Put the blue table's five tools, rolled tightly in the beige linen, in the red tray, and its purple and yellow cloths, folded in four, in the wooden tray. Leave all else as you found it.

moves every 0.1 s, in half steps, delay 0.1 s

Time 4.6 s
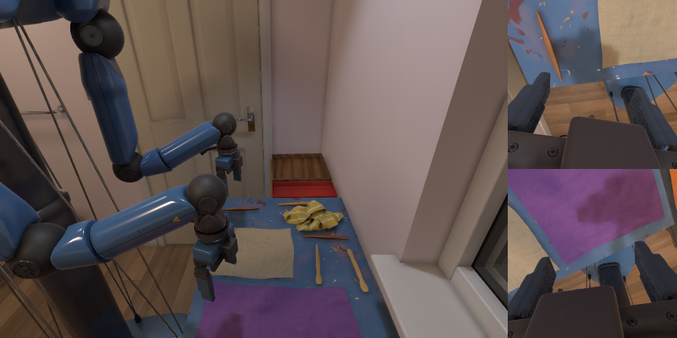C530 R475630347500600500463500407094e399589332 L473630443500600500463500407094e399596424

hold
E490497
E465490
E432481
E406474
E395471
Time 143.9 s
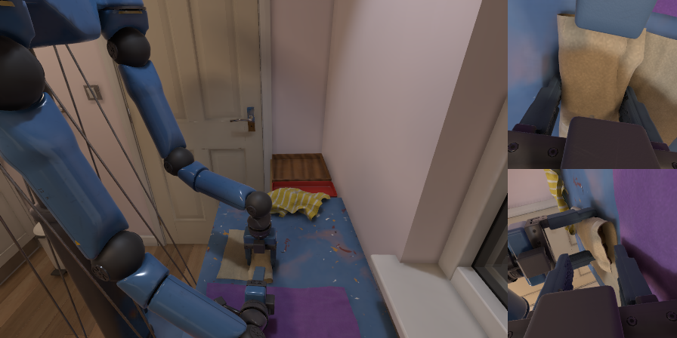C530 R496663374510531595497595469050e425603341 L497673395500600500401500510066e432601439

R480500499
R480502501
R480502505
R480502507
hold
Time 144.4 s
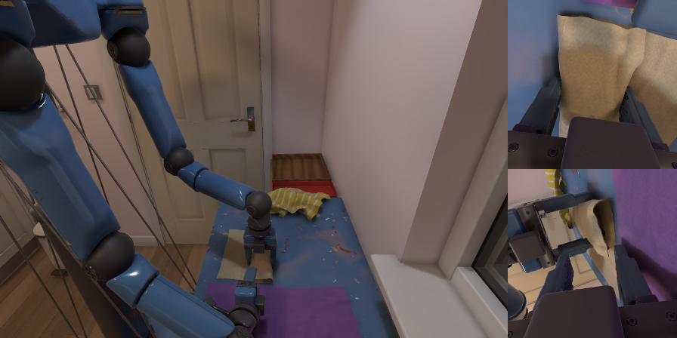C530 R489664374510531595497595469050e419604343 L497673395500600500401500510066e432601439

hold
R500500500
hold
R498500502
R496500508
R495502514
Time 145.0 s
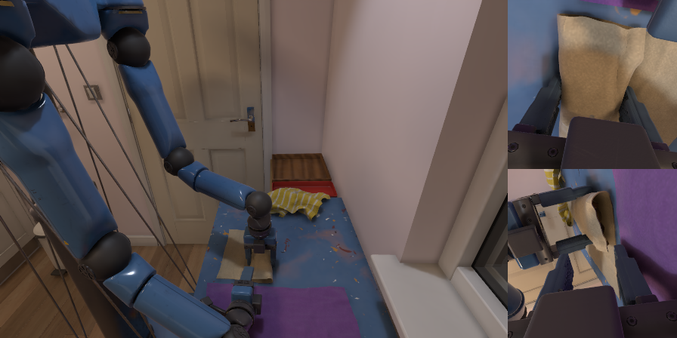C530 R489664375510531595497595469050e418605343 L497673395500600500401500510066e432601440

R497502514
R499500514
R499500516
R499500516
R501500516
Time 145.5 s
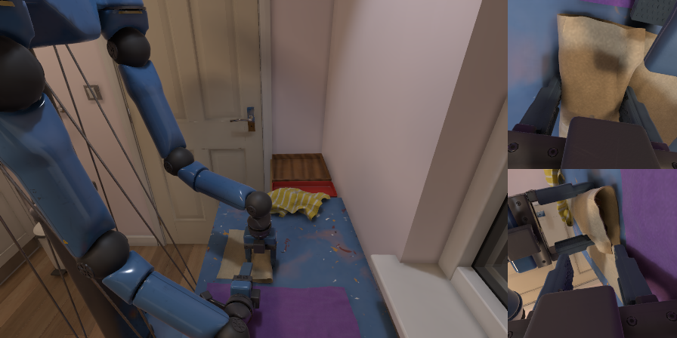C530 R488664379510531595497595469050e416605344 L497673395500600500401500510066e432601439

R501500518
R501500518
R501500516
R503500516
R503500516
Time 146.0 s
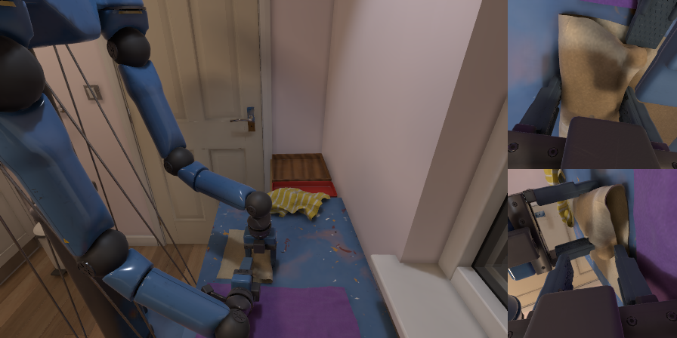C530 R488664384510531595497595469050e416605345 L497673395500600500401500510066e432601439

R501500516
R501498516
R502498510
hold
hold
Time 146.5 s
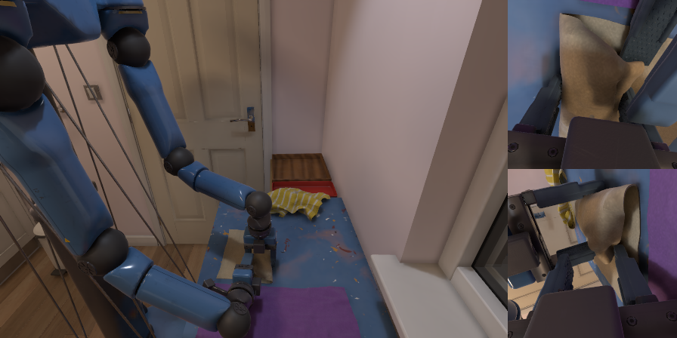C530 R488664387510531595497595469050e415605346 L497673395500600500401500510066e432601439

R499500486
R497500470
R499500466
R499498468
R499498470
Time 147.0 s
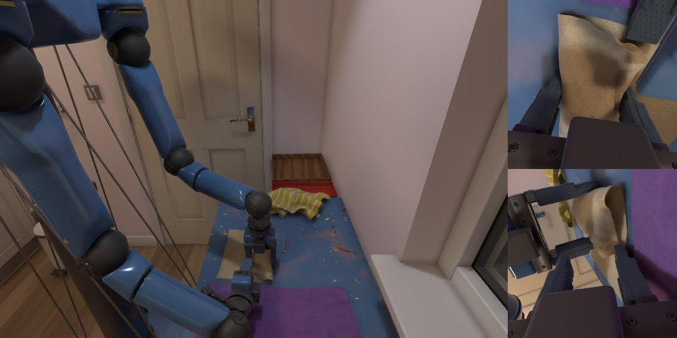C530 R488664380510531595497595469050e416605345 L497673395500600500401500510066e432601440

R497500474 L500502500500500500506
R497500478 L500498500
R499498480498498500500 L498494500500500498511
R501498482490492492500 L498490500
R499498484479488485503 L498490500500500500505
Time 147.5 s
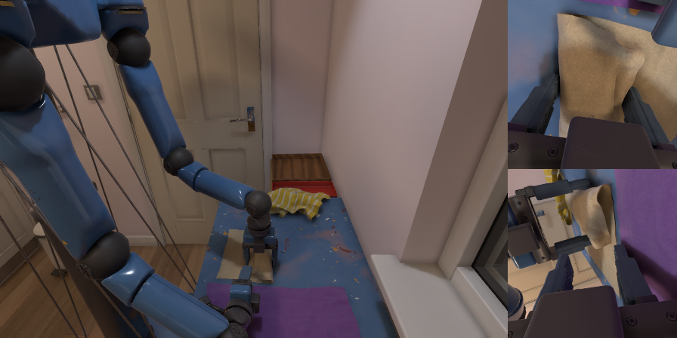C530 R488664374508534594500594466050e417605343 L497672395500600500401500510077e432601440

R501498484475486483500 L498494502
R501496486475484481505 L500496502
R503492486475484481500 L500498506
R505490484475484483500 L500498510
R507488486475484481500 L501500520
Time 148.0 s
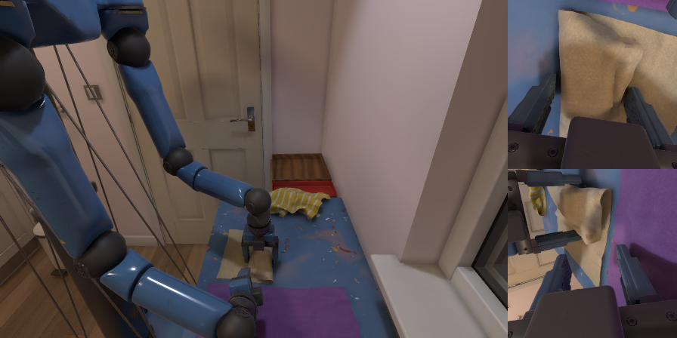C530 R489662370503555584522581446055e415605345 L497671397500600500401500510082e431602441

R509488488475484481500 L501500528
R509488488475484481500 L499500534
R507490488477484483504 L501500534
R507492488477486483500 L501502522
R508492490475486481505
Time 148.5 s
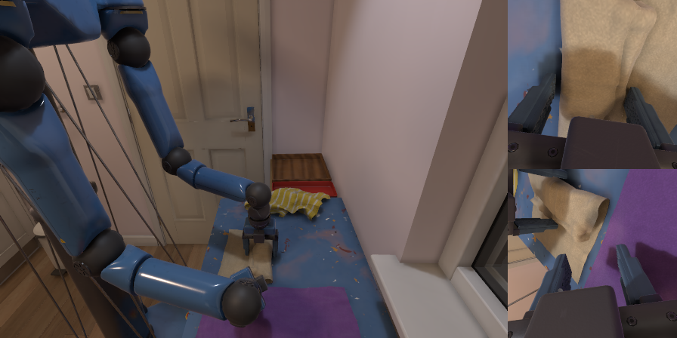C530 R491659366503572569544561434056e413606346 L498671405500600500401500510082e429603444

R508494492475484481500
R508496494477484483500
R504498496479480489500
R500500498482474495500
R502498500484472497500
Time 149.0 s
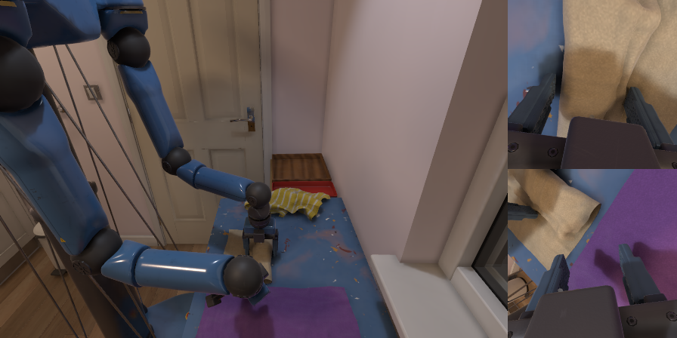C530 R492659364500586551566538435060e413606347 L498671405500600500401500510082e429603444

R502498502484472497503
R500500502484472497500
R500500504484472499500
R502498506482472499500
R502500508482472497500
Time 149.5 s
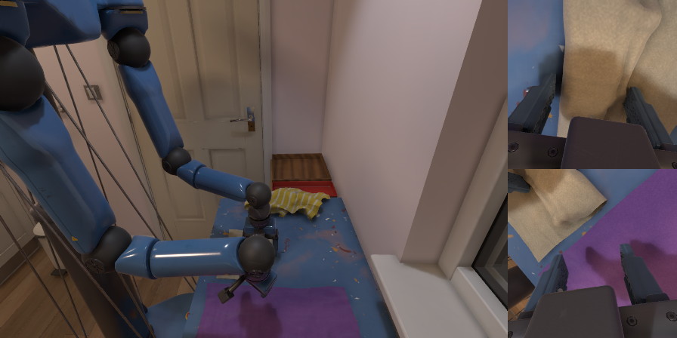C530 R493658365491592537581528449063e418605348 L498671404500600500401500510082e429603444

R502500508484472497500
R500500508484472497500
R501500512484472497500
R503498514484472499503
R503498514484472499500
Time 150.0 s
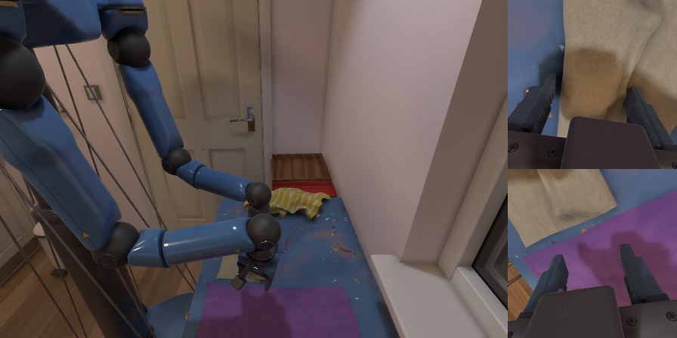C530 R494658368486598517594519472063e422604350 L498671404500600500401500510082e429603444

R503500516484472497500
R501500516484472497500
R501500516484474497500
R503500512490484498500
hold
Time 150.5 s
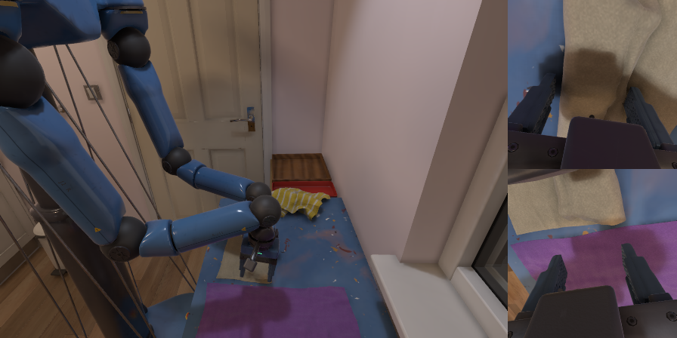C530 R494658372486599501599514490066e424603354 L498671405500600500401500510082e429603444

hold
hold
hold
hold
L498502500
L498506498500500500497
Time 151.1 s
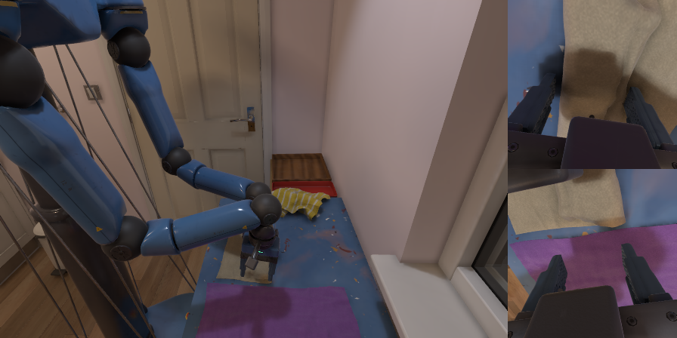C530 R494659372486599501598514490066e425603354 L498671404500600500401500510082e429603444

L498506498
L500504498
hold
hold
L500498500500500500497
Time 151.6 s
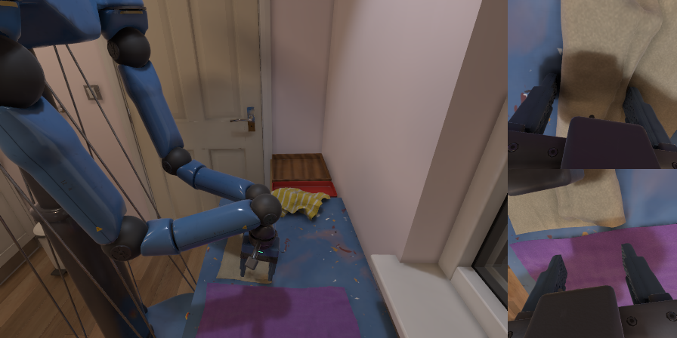C530 R494659372486599501598514490066e425603354 L497673404500600500401500510079e429603444

hold
hold
L500500500500500500497
hold
L500500500500500500497
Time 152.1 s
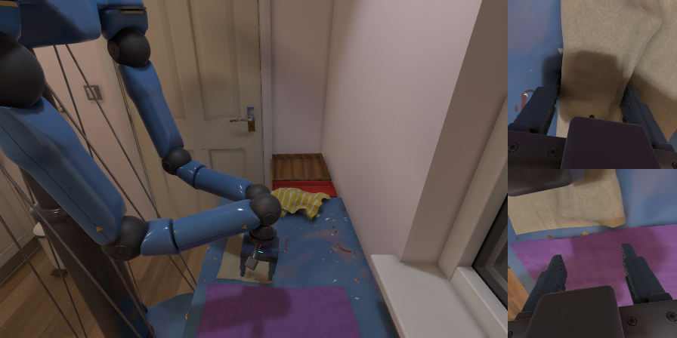C530 R494659372486599501598514490066e425603354 L497672404500600500401500510073e429603444

hold
L500500500500500500497
hold
hold
hold
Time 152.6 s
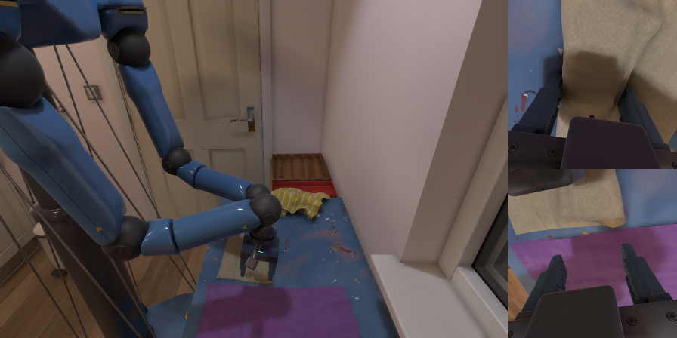C530 R494659372486599501598514490066e425603354 L498673404500600500401500510067e429603444

L500498500500500500497
L502498500
L504500500500500500497
L504500500
L504500500500500500497
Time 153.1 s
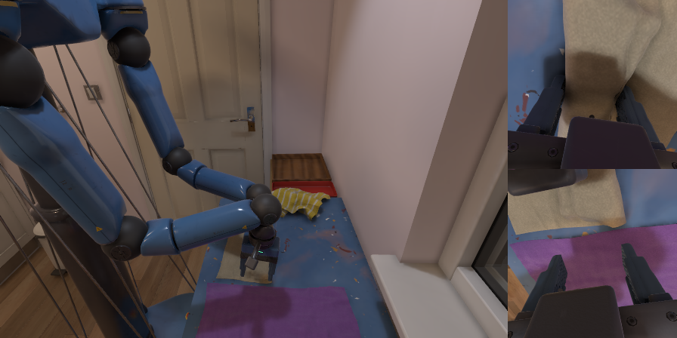C530 R494659372486599501598514490066e425603354 L498672404500600500401500510061e430602443

L504500500
L506500500500500500497
L506500500
L506498500500500500497
L506498500
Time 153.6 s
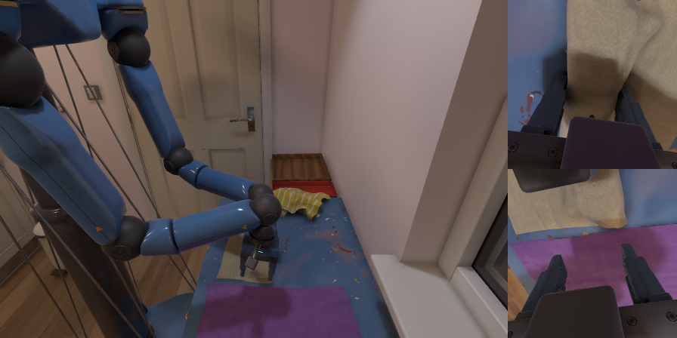C530 R494659372486599501598514490066e425603354 L500673404500600500401500510056e431602443

L506500500
L506500500
L506500498
L504500498
hold
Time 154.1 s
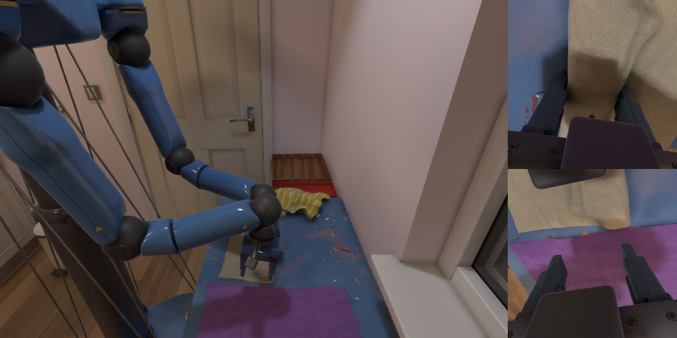C530 R494659372486599501598514490066e425603354 L501673404500600500401500510056e433601442

hold
hold
L500500500
L502500500
hold
hold
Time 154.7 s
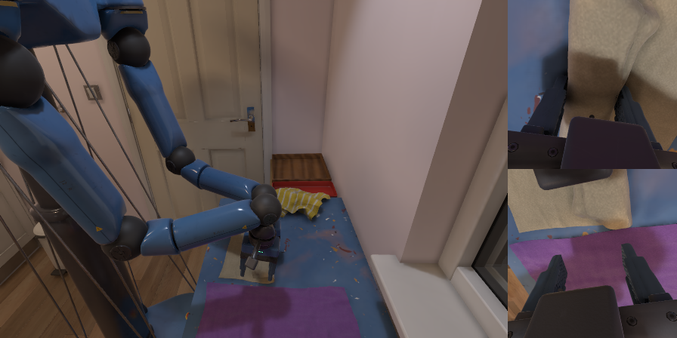C530 R494659372486599501598514490066e425603354 L502673404500600500401500510056e433601442

hold
L500500500500500498490
L500500500500500498490
L498500500500500500490
hold
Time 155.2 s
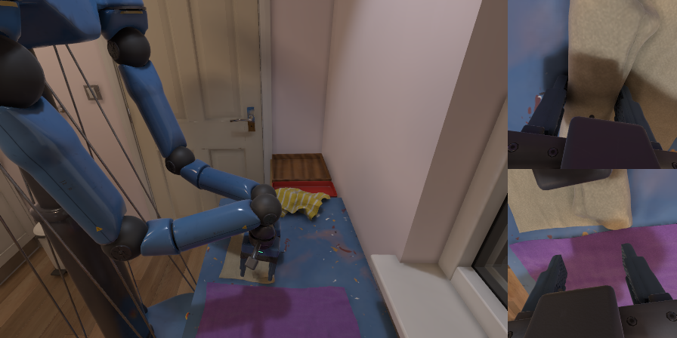C530 R494659372486599501598514490066e425603354 L502673404500600500401500510046e432601442

L500500500500500500496
hold
hold
hold
hold
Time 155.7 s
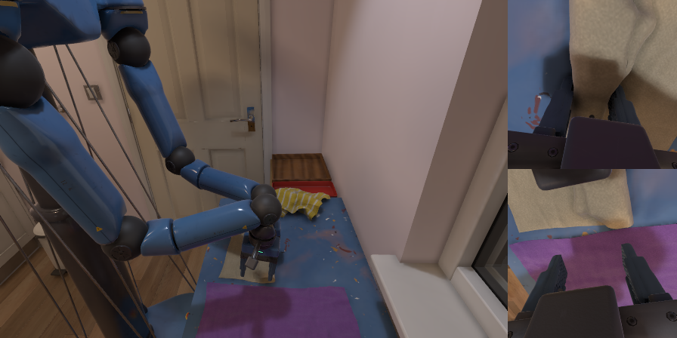C530 R494659372486599501598514490066e425603354 L502673404500600500401500510042e432601442

L502500500
L504500500500500500494
L506498500
hold
L504500500
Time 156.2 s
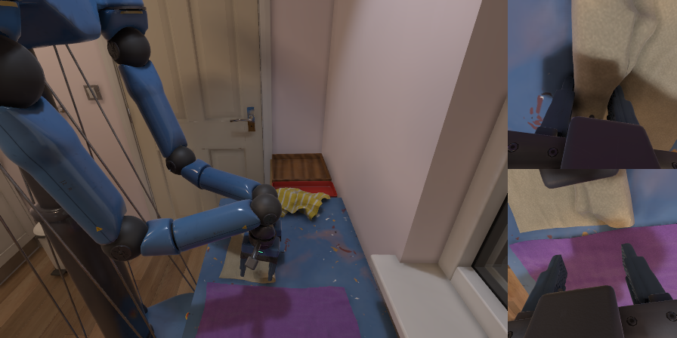C530 R494659372486599501598514490066e425603354 L503673404500600500401500510036e433601442

L502500500500500500496
L502498500
L502498500500500500497
hold
hold
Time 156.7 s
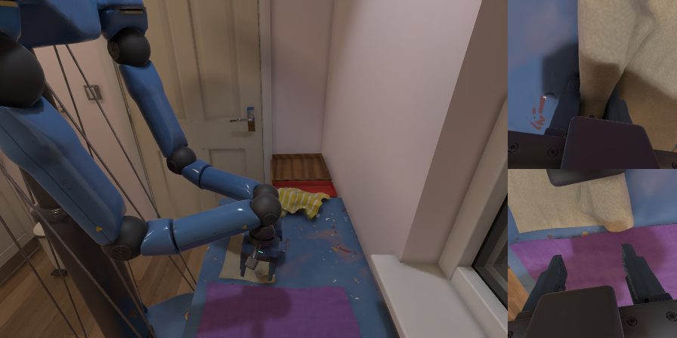C530 R494659372486599501598514490066e425603354 L503672404500600500401500510029e434601442

hold
hold
hold
hold
L498500500500500500497
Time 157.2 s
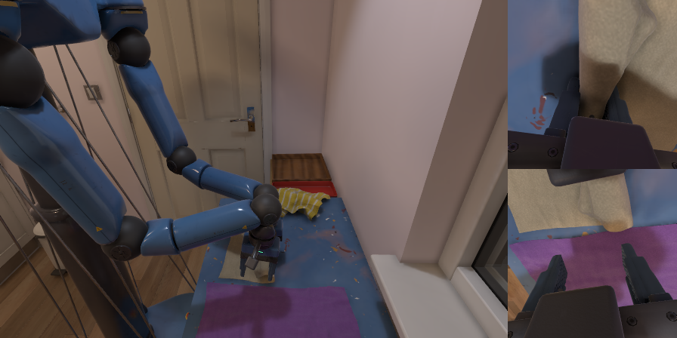C530 R494659372486599501598514490066e425603354 L503672404500600500401500510029e434601442

L498500500500500500496
L500500500500500500509
hold
hold
L500500500500500500497
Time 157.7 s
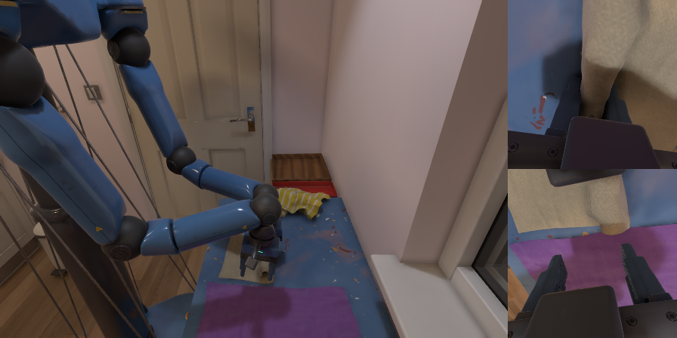C530 R494659372486599501598514490066e425603354 L503673404500600500401500510028e434601442

hold
hold
L498500500500500500509
hold
L500500500
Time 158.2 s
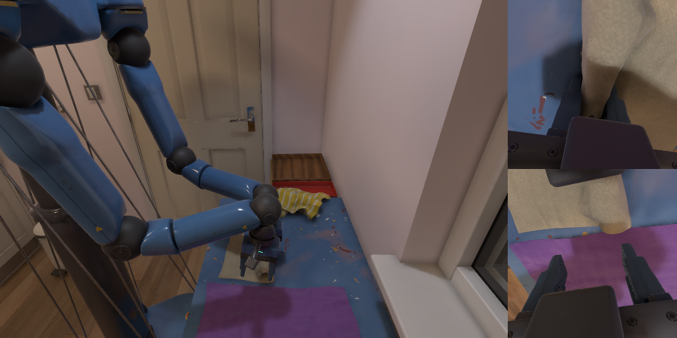C530 R494658372486599501598514490066e425603354 L503672404500600500401500510027e434601442

hold
L502498500499500488497
L504496500497500476496
L502494500497500472509
L500492500497500472500
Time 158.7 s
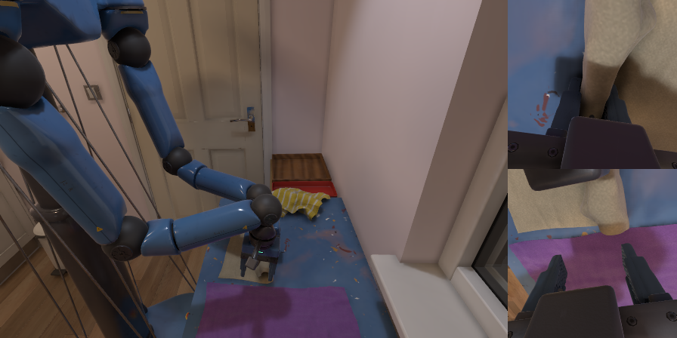C530 R494659372486599501598514490066e425603354 L504672403515599499402515510027e427603445

L498492500497500472500
L500492500497500472500
L500492500497500472500
L500492500497500472500
L500492502497500472500
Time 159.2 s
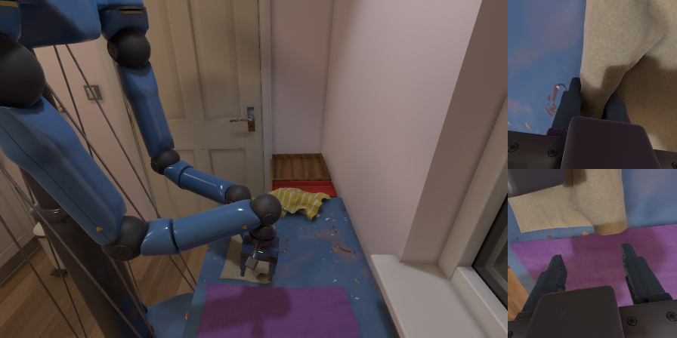C530 R494659372486599501598514490066e425603354 L504670403540591496409541509026e415606451

L500494500499500472500
L500494500499500472500
L500492500497500472500
L500494500497500472500
R500500502 L500494500497500470500
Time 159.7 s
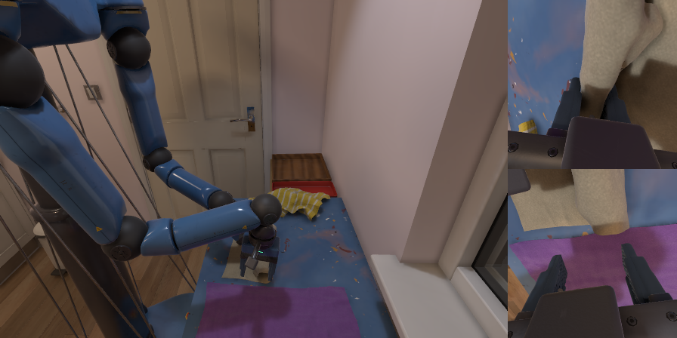C530 R494659372486599501598514490066e425603354 L504668404563577494423563508026e406606457

R503498514 L498494500497500470500
R503496526500500502500 L498496502497500472500
R503496530500500504500 L500494500497500472500
R505496530500500504500 L500496500497500472500
R505494532 L500494500497500472500
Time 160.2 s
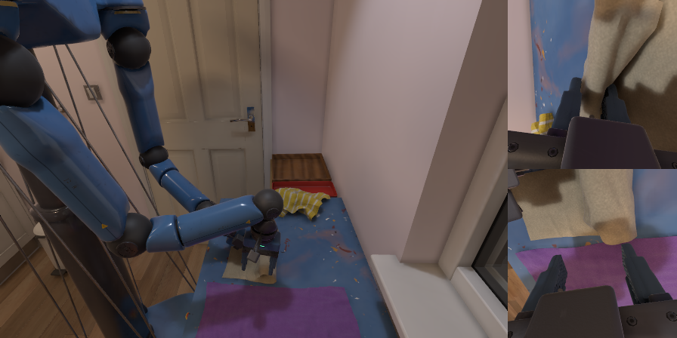C530 R495658378484599501598516490066e428602356 L504667404582557492444582506026e402606461

R503496532500500504500 L500496502499500472500
R505496530 L498496500499500472500
R505496530502500502500 L498496500497500472500
R505496530502500502500 L500496500497500472500
R505494530500500504500 L500496500497500474500
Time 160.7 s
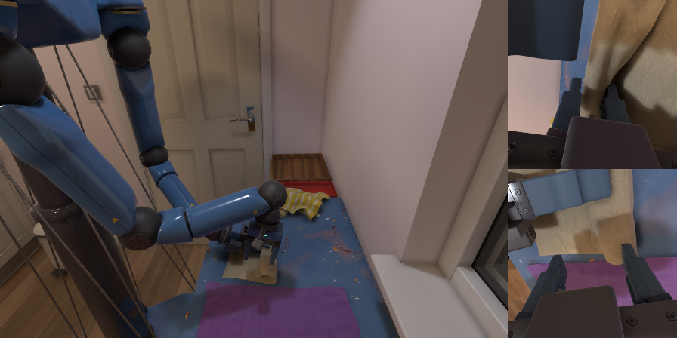C530 R497657388481598502598519490066e432601359 L503666404595531491470595504026e403606461

R503496530 L500496498497500484500
R505496528500500502500
R503496518
hold
hold
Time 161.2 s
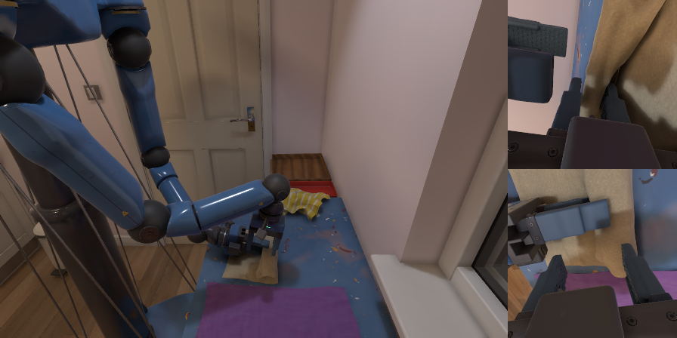C530 R498656393479598502597521490066e435599362 L503665403596526490474596503026e404606460

hold
hold
hold
R500500500
hold
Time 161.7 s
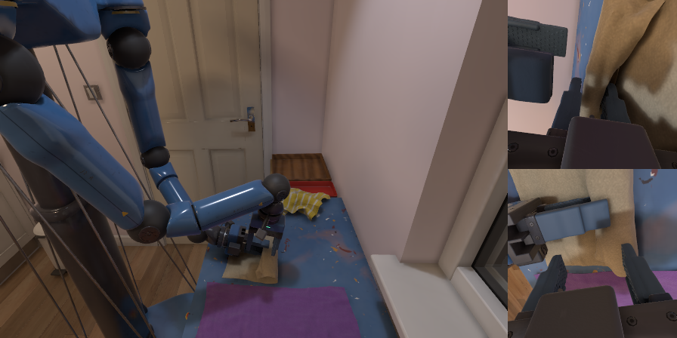C530 R498656393480598502597521490066e435599362 L503665403596526490474596503026e404606460

hold
hold
hold
hold
hold
